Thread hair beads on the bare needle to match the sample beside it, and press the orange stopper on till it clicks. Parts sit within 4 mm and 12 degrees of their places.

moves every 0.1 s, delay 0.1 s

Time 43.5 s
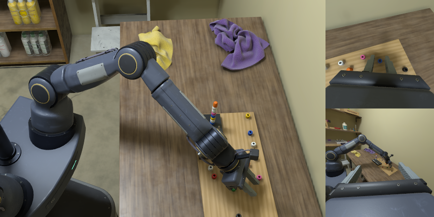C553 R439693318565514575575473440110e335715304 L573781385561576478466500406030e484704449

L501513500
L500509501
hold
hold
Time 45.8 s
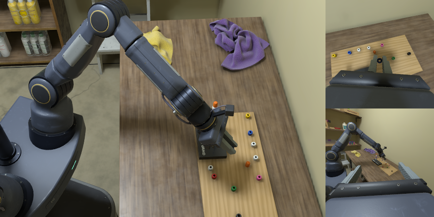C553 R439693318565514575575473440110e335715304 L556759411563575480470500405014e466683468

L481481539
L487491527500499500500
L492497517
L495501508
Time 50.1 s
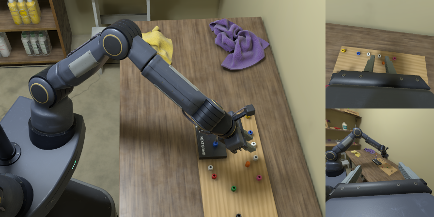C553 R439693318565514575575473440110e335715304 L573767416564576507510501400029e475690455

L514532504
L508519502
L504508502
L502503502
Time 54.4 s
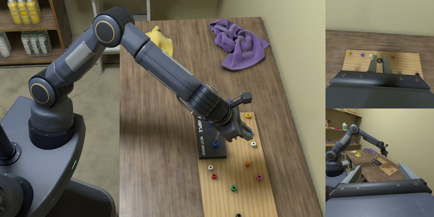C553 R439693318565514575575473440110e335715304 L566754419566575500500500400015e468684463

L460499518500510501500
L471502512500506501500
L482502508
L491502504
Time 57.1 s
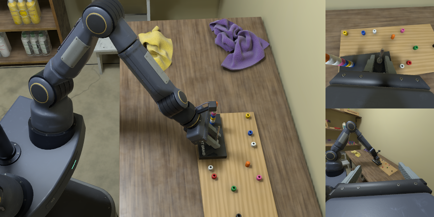C553 R439693318565514575575473440110e335715304 L548778427564576490485500401029e463680465

hold
L500499501
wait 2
L498492501
L495484502
L491470502
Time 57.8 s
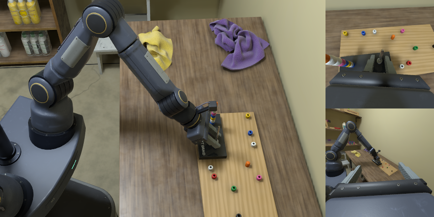C553 R439693318565514575575473440110e335715304 L548777427564576490485500401029e463679466

L488459503
L486450503
L486447504500501500500
L497456512
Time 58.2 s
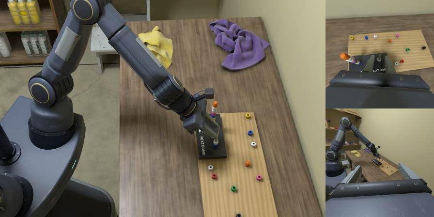C553 R439693318565514575575473440110e335715304 L544761428564576490485500401029e453674474

L511469521500502500500
L526489530500502501500
L537503535500503500500
L542513537500503500500
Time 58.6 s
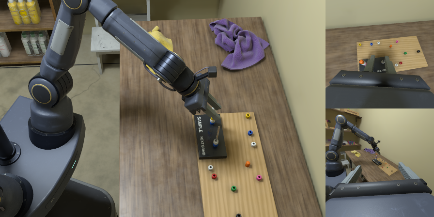C553 R439693318565514575575473440110e336714304 L547748435564576489483500402029e449673481

L541513537500503500500
L541513538500503500500
L539516535501503500500
L533527528501503499500
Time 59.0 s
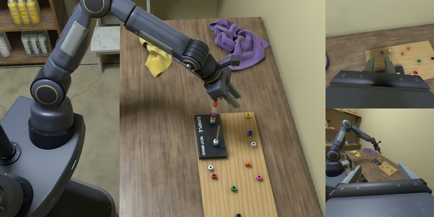C553 R439693318565514575575473440110e335714304 L565753450563577486478500402029e460681486

L527539520500502499500e528531513
L517547511
L508546504
L502534499
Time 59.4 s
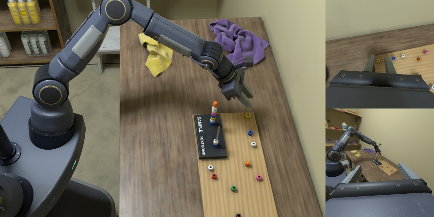C553 R439693318565514575575473440110e335715304 L577768459562577484476500403029e471693490

L501520499
L500509500
hold
L499501500
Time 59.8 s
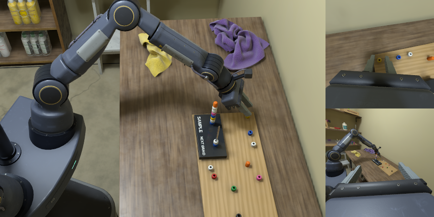C553 R439693318565514575575473440110e335715304 L578779459563576484476500403029e475697490

hold
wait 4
L499499500
hold
hold
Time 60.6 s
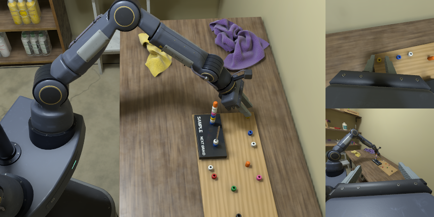C553 R439693318565514575575473440110e335715304 L578779458563576484476500403029e476697490

hold
L500502500
L502506500
L503511500
L503513500
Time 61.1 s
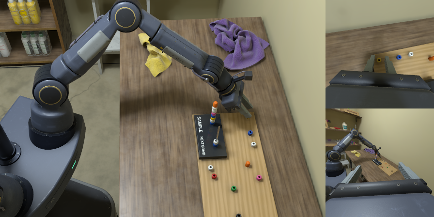C553 R439693318565514575575473440110e335715304 L579781458563576484476500403029e476698489

L502512500
L500509500
L500504501
L499501501
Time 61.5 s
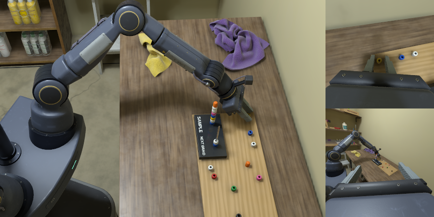C553 R439693318565514575575473440110e335715304 L580786458563576484476500403029e479701489

hold
L499499501500500500480
hold
hold
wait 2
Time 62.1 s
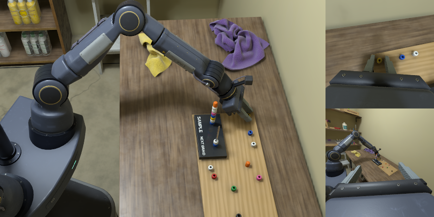C553 R439693318565514575575473440110e335715304 L580786458563576485476500403025e479701489

hold
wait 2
L499493500500500500504
L499486500
L499472500
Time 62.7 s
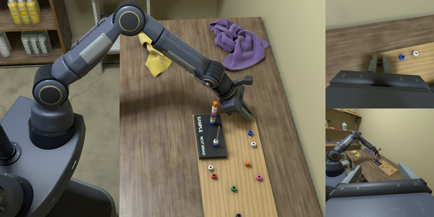C553 R439693318565514575575473440110e335715304 L580785458563576485476500403015e478701489

L499461501
L499452500
L498449499
L492449492e483480495
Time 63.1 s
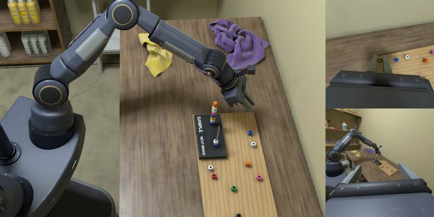C553 R439693318565514575575473440110e335715304 L579771458563576485476500403015e474696490

L482457483e481477491
L473471473500501500500e479476489
L466485467
L464495465
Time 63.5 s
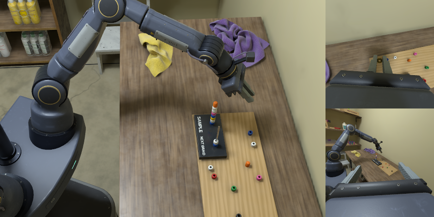C553 R439693318565514575575473440110e335715304 L573753451563576484475500403015e466687487

L466498468
L469500470
L472501473
L475501476
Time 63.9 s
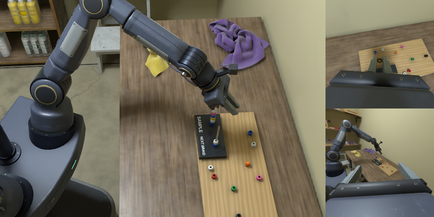C553 R439693318565514575575473440110e336715304 L559752438563576484475500403015e458679483

L478501479
L483500484
L487500489
L493500495
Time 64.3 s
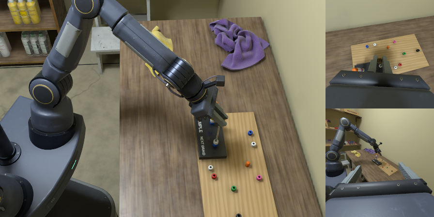C553 R439693318565514575575473440110e336715304 L550753428563576484475500403015e454676479

hold
L499500501
hold
hold
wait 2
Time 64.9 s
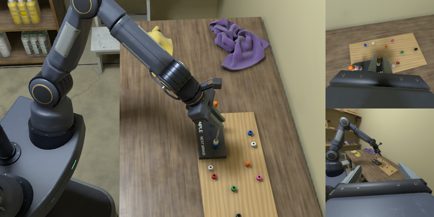C553 R439693318565514575575473440110e336715304 L548753427562577484475500403015e454676479

L499503501
L499506501
L499510501
L500514501
L500523501
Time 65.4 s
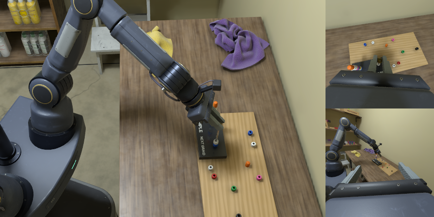C553 R439693318565514575575473440110e335715304 L548755427562577484475500403015e455676478

L499531501
L499534501
L499532501
L499523501
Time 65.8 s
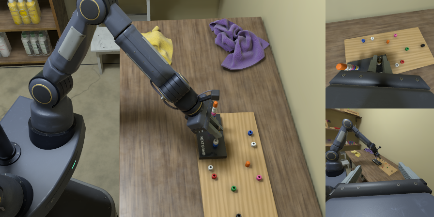C553 R439693318565514575575473440110e335715304 L548767427562577484475500403015e459678475

L499513501500500500514
L499506501
hold
hold
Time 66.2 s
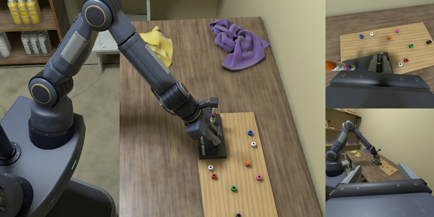C553 R439693318565514575575473440110e335715304 L548774427562577484475500403015e462679471

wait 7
L500500501
hold
hold
hold
L497493502
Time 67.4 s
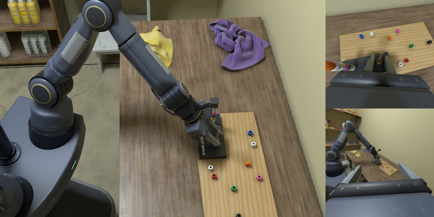C553 R439693318565514575575473440110e335715304 L548774427562577484475500403029e462680471

L495485502500501500500
L492472503
L489461503500502500500
L487452504
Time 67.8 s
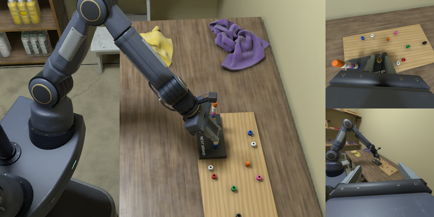C553 R439693318565514575575473440110e335715304 L546767427562577484474500403029e459678475

L487449505500503500500
L495453507500506500500
L507466510500509500500
L525488514500513500500
